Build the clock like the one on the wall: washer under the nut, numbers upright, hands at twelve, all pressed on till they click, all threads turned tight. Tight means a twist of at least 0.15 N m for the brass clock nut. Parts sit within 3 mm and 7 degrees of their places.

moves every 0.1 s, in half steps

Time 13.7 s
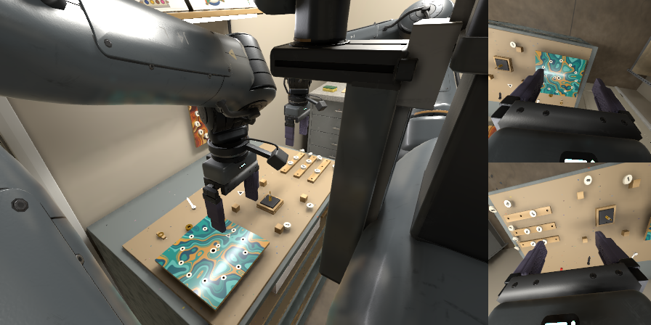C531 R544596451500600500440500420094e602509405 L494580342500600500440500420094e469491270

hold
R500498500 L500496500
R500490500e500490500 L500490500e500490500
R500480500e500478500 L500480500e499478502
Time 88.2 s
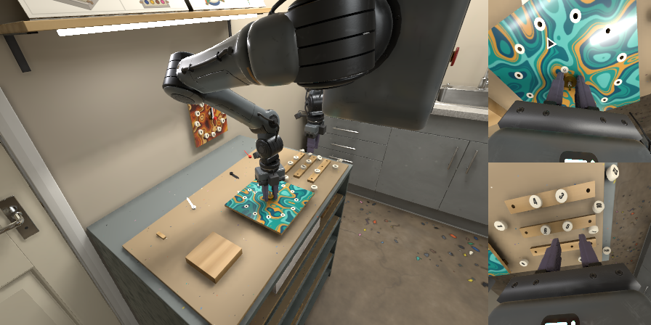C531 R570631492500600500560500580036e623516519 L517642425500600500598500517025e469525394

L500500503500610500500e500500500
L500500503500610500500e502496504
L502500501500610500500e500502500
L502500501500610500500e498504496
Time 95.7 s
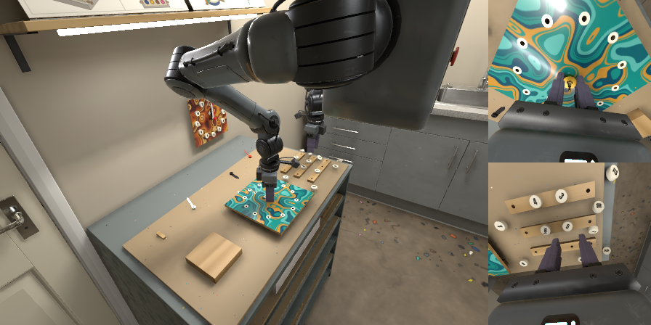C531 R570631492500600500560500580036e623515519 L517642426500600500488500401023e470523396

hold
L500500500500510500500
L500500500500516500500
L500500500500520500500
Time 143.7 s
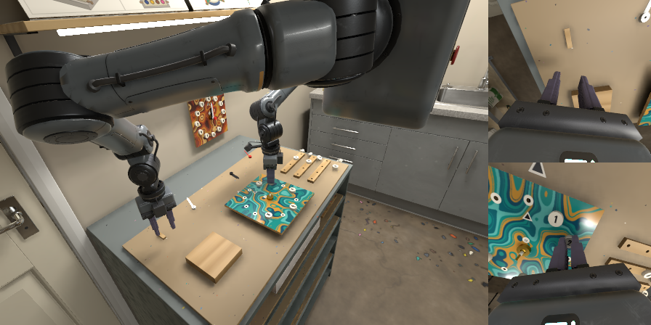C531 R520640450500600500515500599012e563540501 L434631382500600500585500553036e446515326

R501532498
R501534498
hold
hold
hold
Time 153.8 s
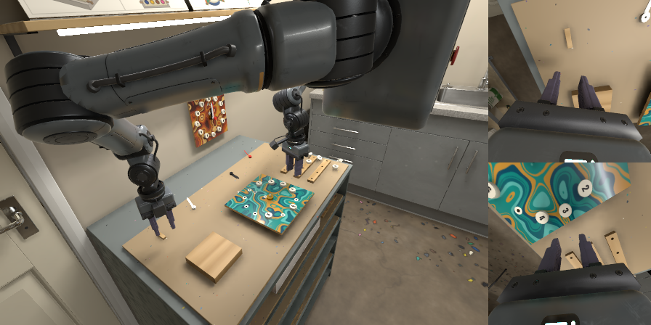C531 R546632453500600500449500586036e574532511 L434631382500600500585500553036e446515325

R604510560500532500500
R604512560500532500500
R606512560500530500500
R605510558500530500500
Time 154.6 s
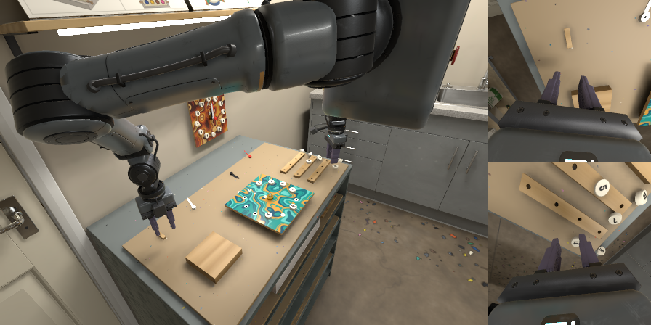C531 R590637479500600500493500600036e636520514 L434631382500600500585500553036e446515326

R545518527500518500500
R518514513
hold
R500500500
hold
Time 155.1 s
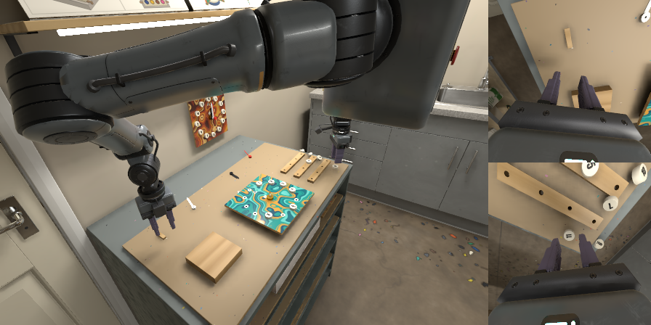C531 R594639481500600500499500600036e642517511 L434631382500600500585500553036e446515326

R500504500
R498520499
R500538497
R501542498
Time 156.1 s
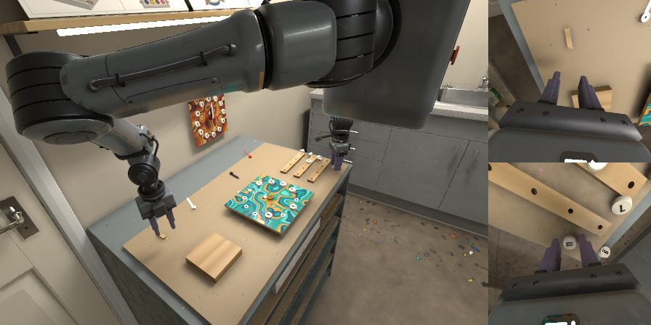C531 R594648481500600500499500600036e637522513 L434631382500600500585500553036e446515326

hold
hold
hold
hold
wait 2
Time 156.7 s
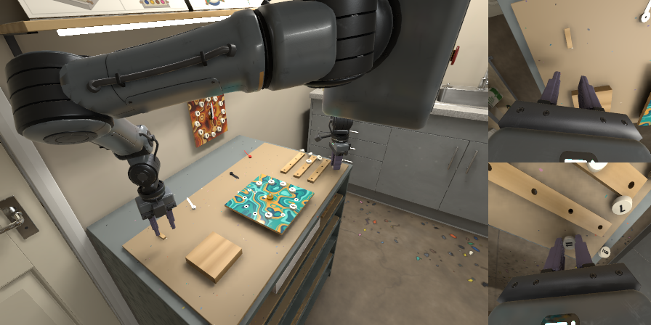C531 R594648481500600500499500600023e637522513 L434631382500600500585500553036e446515326

R500476500500504500500
R496452499500510500500
R479440491500522500500
R457440477500532500500
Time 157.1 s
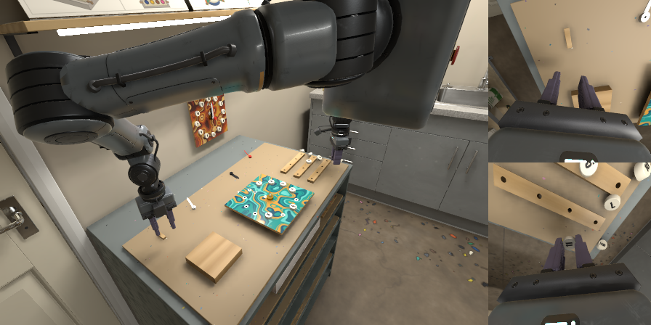C531 R592639480500600500508500600023e640519512 L434631382500600500585500553036e446515326

R427460463500542500500
R405488452500550500500
R394500446501554498500
R395500444500556497500
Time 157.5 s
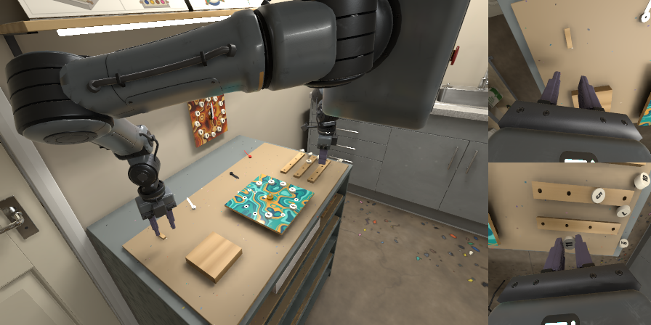C531 R573634470500600500542500591023e620527517 L434631382500600500585500553036e446515326

R396500447500556500500e360546496
R396500447500556500500e365540484
R395500444500556500500e374540473
R395500444500556500500e382536464
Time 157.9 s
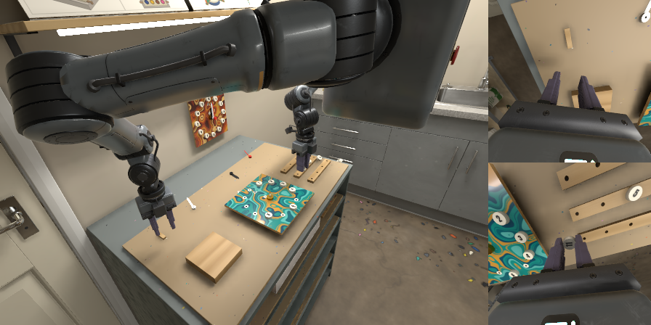C531 R550634458500600500575500566023e591537514 L434631382500600500585500553036e446515326

R395500444500554500500e388528456
R394500446500554500500e386510452
R394500446500556500500e379488446
R396500447500556500500e391486443
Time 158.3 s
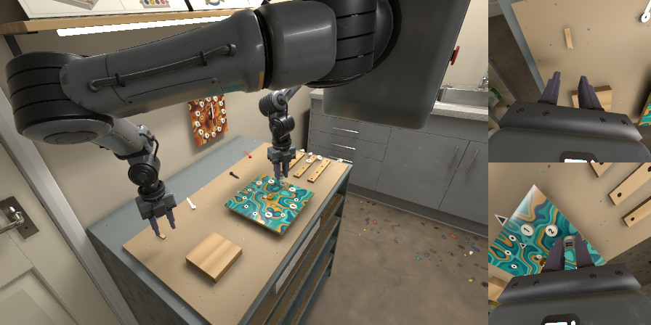C531 R527634446500600500595500530023e565539503 L434631382500600500585500553036e446515326

R396500447500554500500e402486437
R397500446500554500500e414492431
R396498447502554501500e428502427
R406502450502550501500e442510426
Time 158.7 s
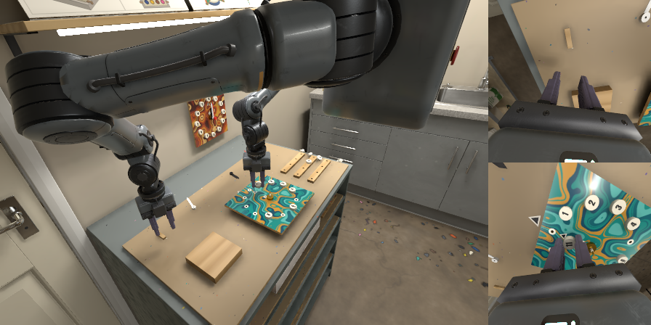C531 R504634435501600500599499489023e545538488 L434631382500600500585500553036e446515326

R431510464499544502500
R460518480499534502500
R484520492502518501500
R494516498
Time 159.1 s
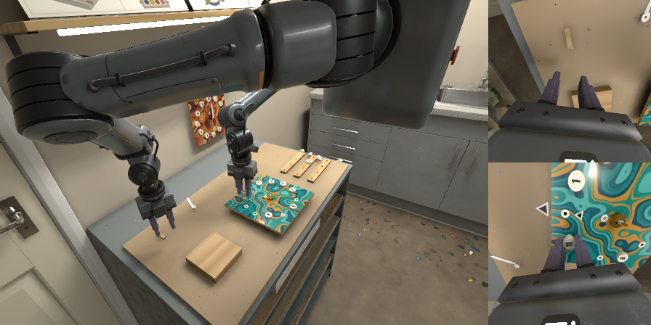C531 R494638429500600500593500464023e540541478 L434631382500600500585500553036e446515326

R500510500
hold
R502500501
hold
hold
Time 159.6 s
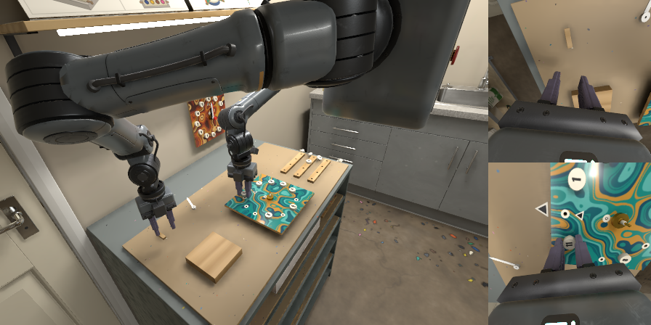C531 R493639429500600500593500464023e540542478 L434631382500600500585500553036e446515326

hold
R500502500
R500506500498502499500
R500510500498510499500
R500510500499518502500
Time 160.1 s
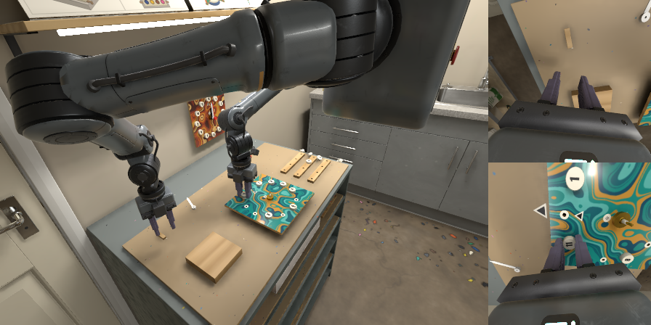C531 R493640429500600500591500459023e540543477 L434631382500600500585500553036e446515326

R500510500499520502500
R500510500500520500500
R500506500
R500502500500504500500
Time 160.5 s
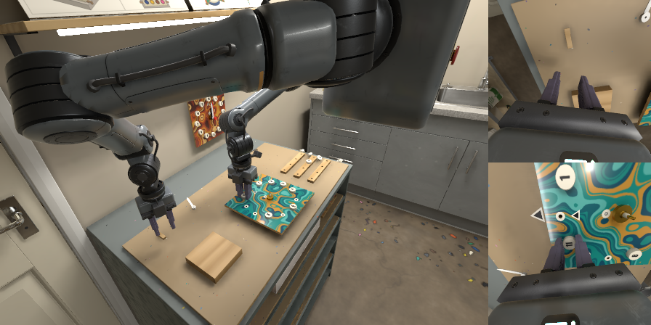C531 R493642429500600500586500449023e541545477 L434631382500600500585500553036e446515326

hold
hold
R500502500500500500510
R500502500500500500508
hold
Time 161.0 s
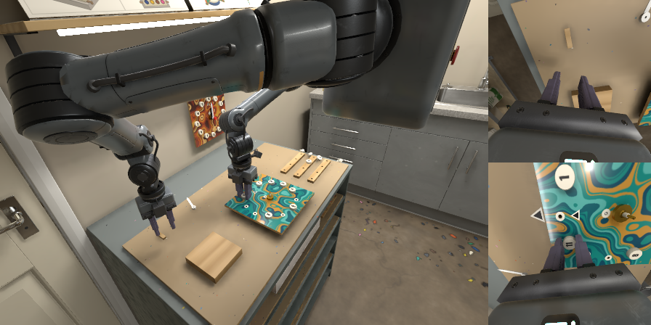C531 R493642429500600499586500449030e542545477 L434631382500600500585500553036e446515326

hold
R500494500
R500482500
R500480500
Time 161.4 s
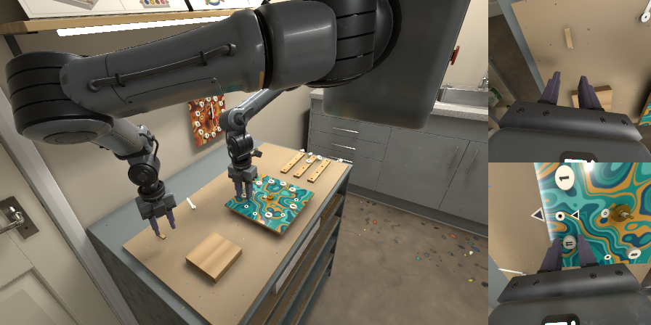C531 R493640429500600499586500449031e541544478 L434631382500600500585500553036e446515326

R500490500
hold
R500500500500500500481
hold
hold
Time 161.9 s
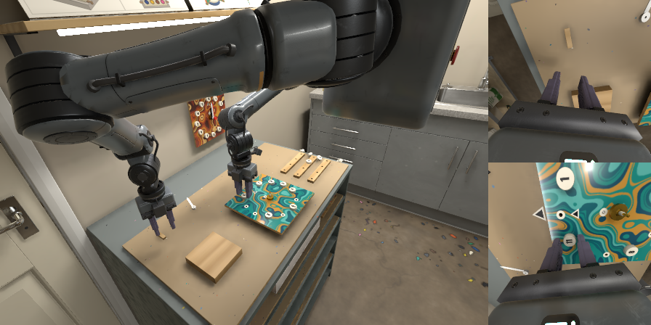C531 R493639429500600499586500449031e541544478 L434631382500600500585500553036e446515326

hold
hold
hold
R500502500
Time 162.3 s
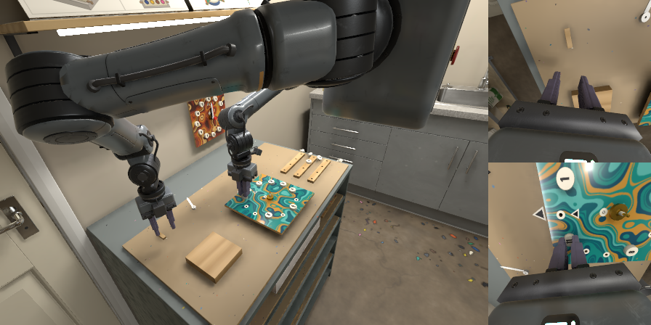C531 R493639429500600499586500449012e541544478 L434631382500600500585500553036e446515326

R500512500
R502522501
R501524498
R501530498
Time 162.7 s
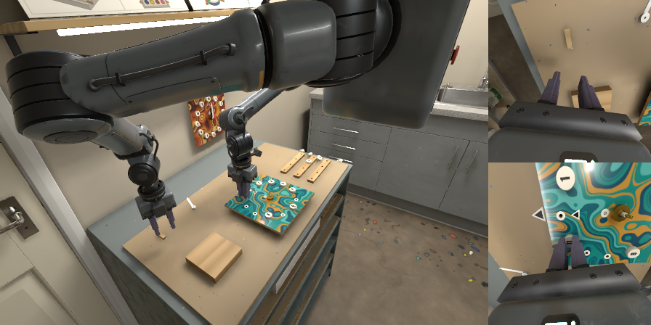C531 R493640429500600499586500449012e542544478 L434631382500600500585500553036e446515326

R503532500
hold
R500500497500500500500
hold
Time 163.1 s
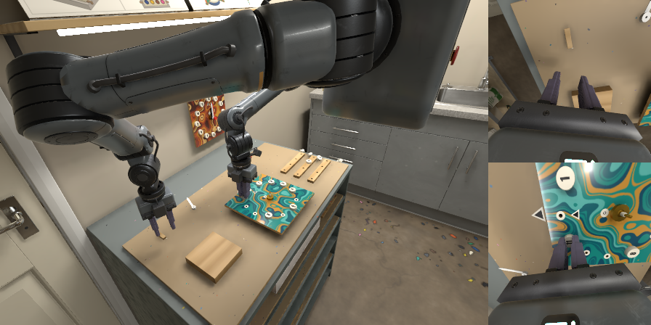C531 R493640429500600499586499449012e541544477 L434631382500600500585500553036e446515326

R500502497
hold
hold
R502494501
R502484501500500500524
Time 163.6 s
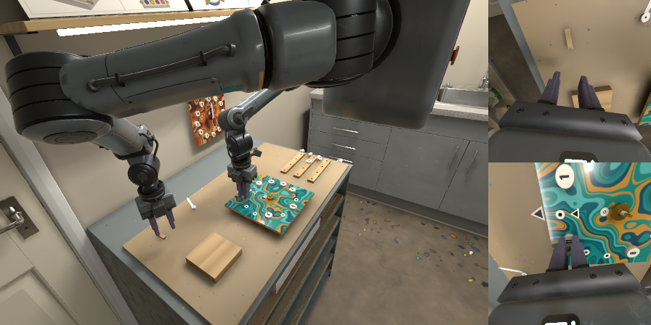C531 R494640429500600499586500449012e541544478 L434631382500600500585500553036e446515326

R505466507e496472517
R516454516e497452534
R544466541e515446560
R574486564e544464578
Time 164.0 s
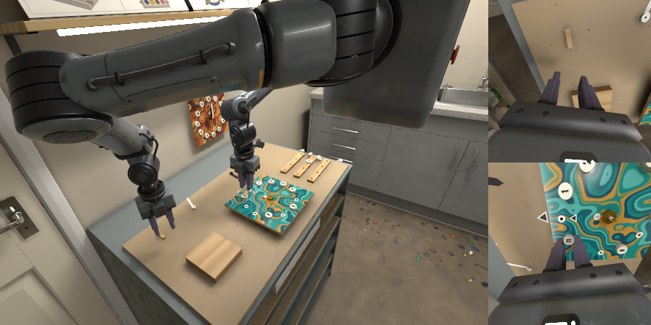C531 R498632433500600500586500449026e542536485 L434631382500600500585500553036e446515326

R589498577e570484584
R591504578e584492580
R591508578e589492574
R591508578e594488568
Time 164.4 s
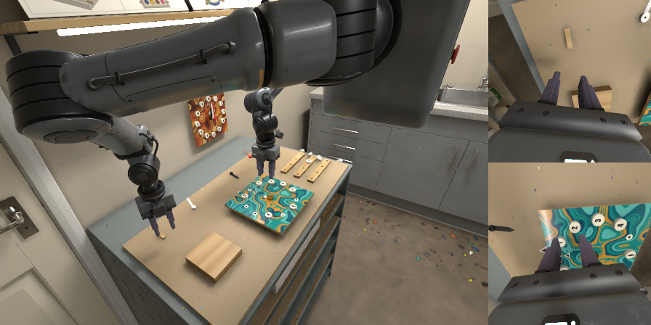C531 R518633450500600499586500449036e560533503 L434631382500600500585500553036e446515326

R591508578
R590508580
R591508578
R591506578
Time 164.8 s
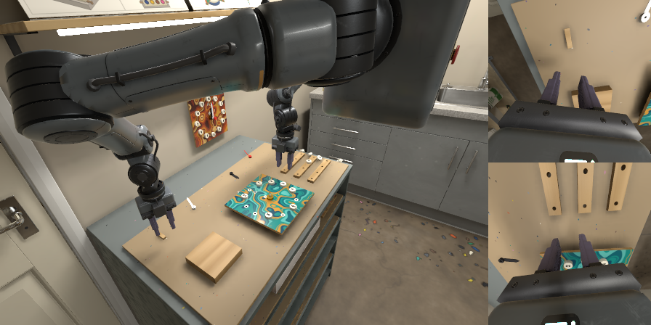C531 R538634467500600499586500449036e583530515 L434631382500600500585500553036e446515326

R590508580
R590508580
R588506576
R583508572
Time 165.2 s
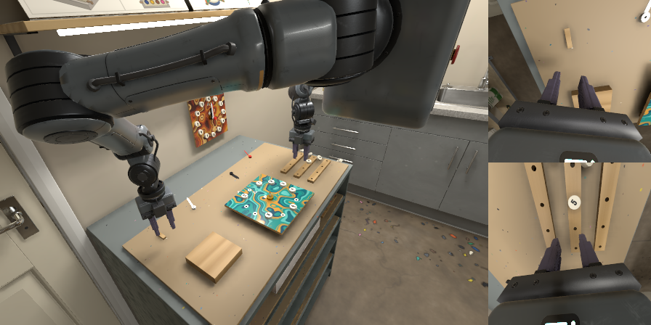C531 R558635485500600499586500449036e610524519 L434631382500600500585500553036e446515326

R563514555
R540516536
R517512517
hold
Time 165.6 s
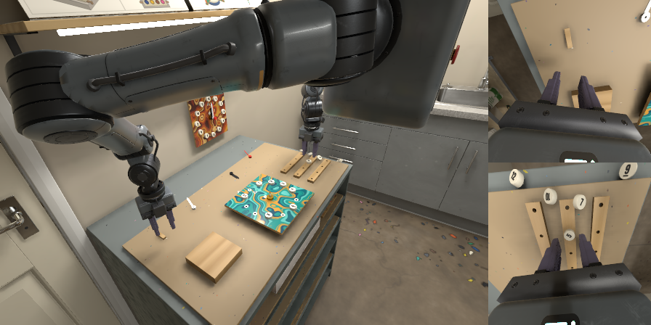C531 R568638493500600499586500449036e621522518 L434631382500600500585500553036e446515326

hold
hold
R498518499
R498536499
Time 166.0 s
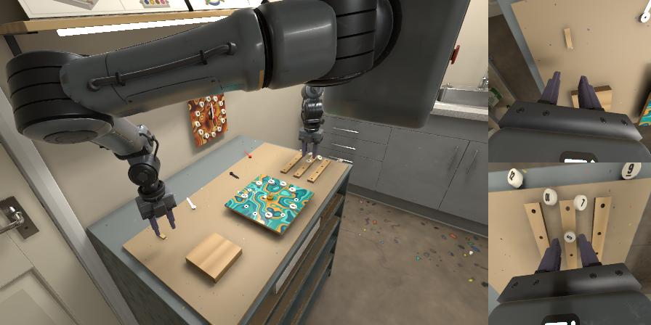C531 R568641493500600499586500449036e620523518 L434631382500600500585500553036e446515326

R498540499
R500532500
R500518500
hold
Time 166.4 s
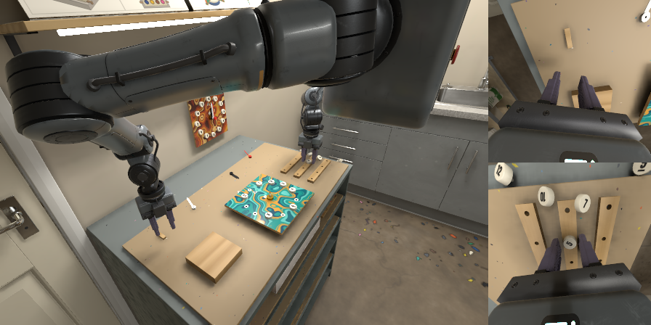C531 R567647493500600499586500449036e618526517 L434631382500600500585500553036e446515326

hold
R500498500502500501464
hold
R503500500500500500500
hold
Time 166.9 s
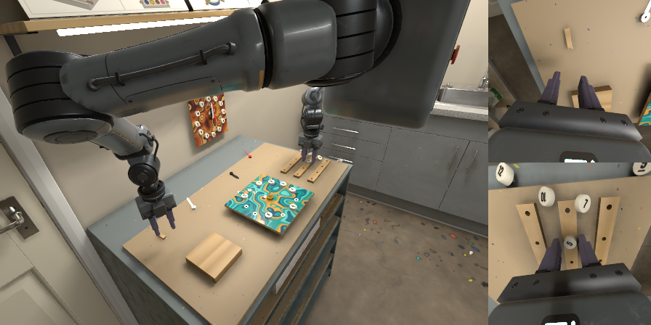C531 R568647493500600500586500449028e618526517 L434631382500600500585500553036e446515326

R500500500
hold
hold
hold
R500490500
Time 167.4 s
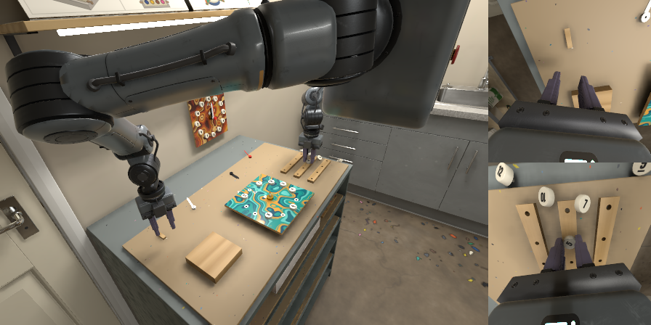C531 R568646493500600500586500449023e618526517 L434631382500600500585500553036e446515326

R498478499e502484504
R495464491500496500500
R490456474500492500500
R477466437500486500500
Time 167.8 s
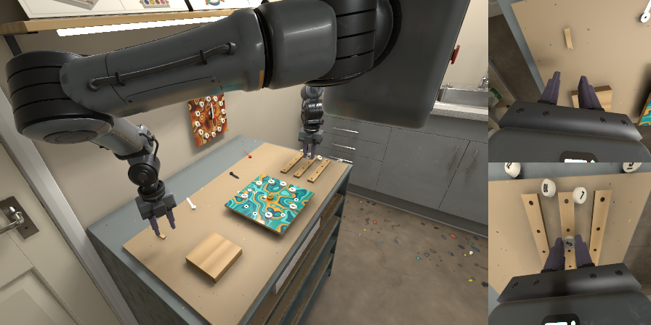C531 R566638489499600500588501453023e619523518 L434631382500600500585500553036e446515326

R463482404500480500500
R457492386498478499500
R457494383498478499500e388538490
R455496385500478500500
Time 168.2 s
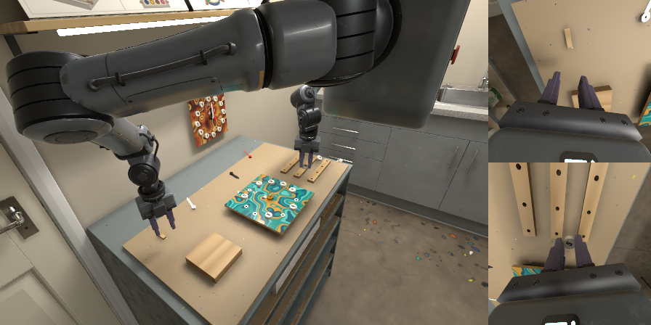C531 R556636464500600500595500468023e600530517 L434631382500600500585500553036e446515326

R455496385500478500500
R458496382500478500500
R455496385500478500500e371540437
R457496386500478500500
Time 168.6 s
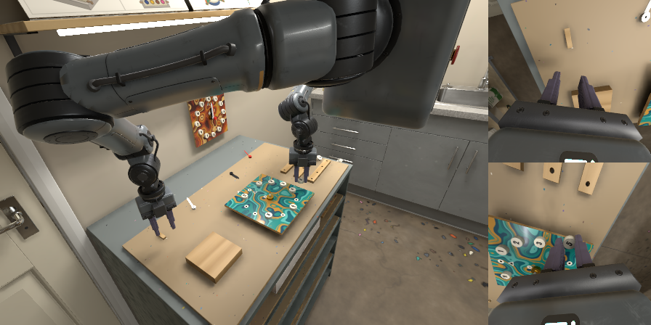C531 R547635439500600500599500485023e573539507 L434631382500600500585500553036e446515326

R459496393500478500500e383520418
R468504416500482500500e405504429
R478512448500488500500e442502451
R494514476
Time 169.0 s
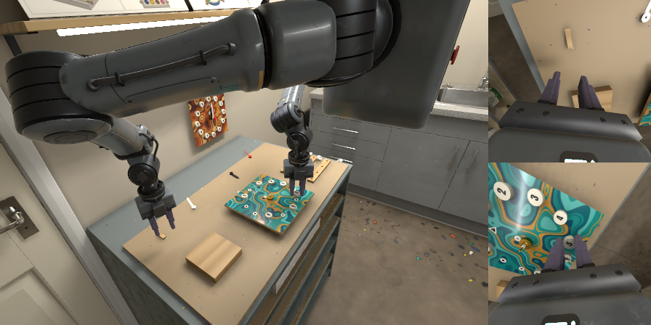C531 R541637423500600500600500496023e553542492 L434631382500600500585500553036e446515326

R498512493
R500508500
hold
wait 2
R499502502
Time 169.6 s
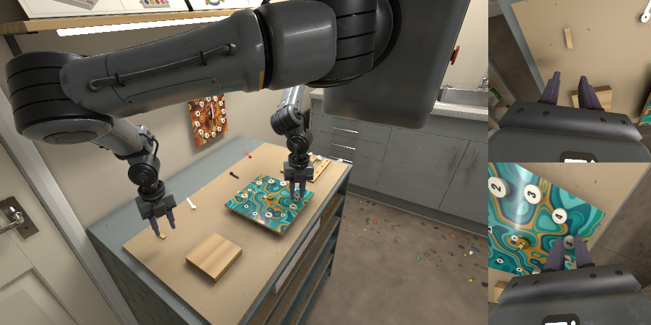C531 R541638423500600499600500496023e553543491 L434631382500600500585500553036e446515326

R499506502501498498500
R500510500501490498500
R500510500500480500500
R500510500500478500500
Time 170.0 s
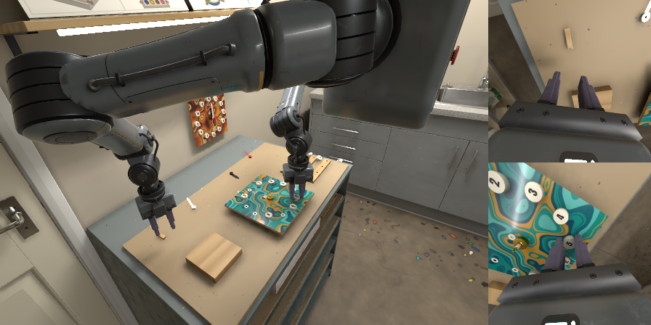C531 R541640423500600500600500504023e552544491 L434631382500600500585500553036e446515326

R500510500500480500500
R500506500500486500500
R500504500
hold
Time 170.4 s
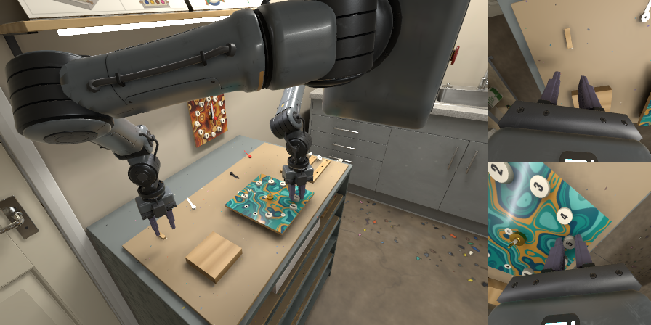C531 R541641423500600500599500514023e552544491 L434631382500600500585500553036e446515326

hold
R500504500500500500510
R500504500500500500508
hold
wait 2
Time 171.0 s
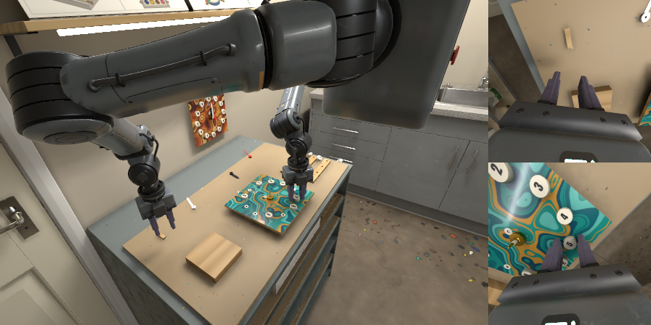C531 R540642423500600500599500514031e552544491 L434631382500600500585500553036e446515326

hold
R500494500
R500482500
R500482500
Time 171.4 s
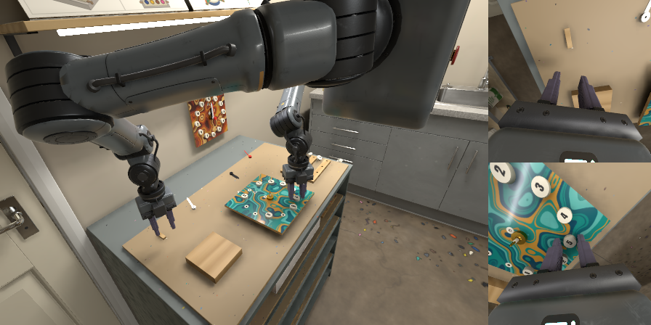C531 R540639423500600500599500514031e551543491 L434631382500600500585500553036e446515326

hold
hold
R500500500500500500481
hold
hold
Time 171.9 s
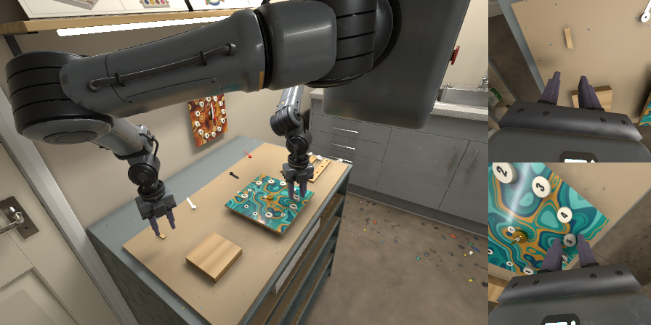C531 R541639423500600500599500514029e551543491 L434631382500600500585500553036e446515326

hold
hold
hold
R500502500
R500512500
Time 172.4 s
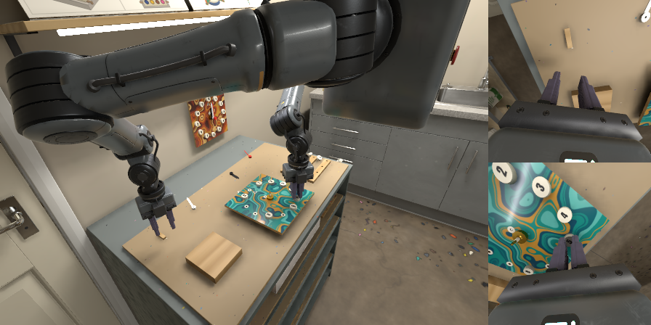C531 R541639423500600500599500514012e551543491 L434631382500600500585500553036e446515326

R500522500
R501524498
R501532498
hold
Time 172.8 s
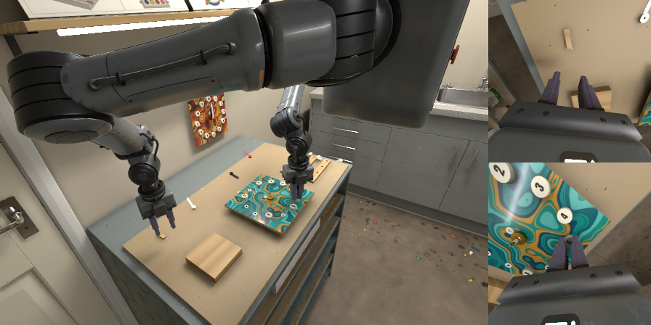C531 R541640423500600500599500515012e552543491 L434631382500600500585500553036e446515326

R500500497500500500500
hold
hold
hold
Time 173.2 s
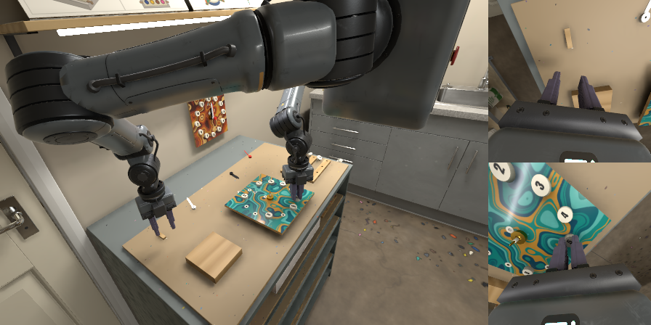C531 R540640423500600500599500515012e552544490 L434631382500600500585500553036e446515326

hold
R500494500
R502482501500500500524
R504464508496496499500
R508456525491492495500
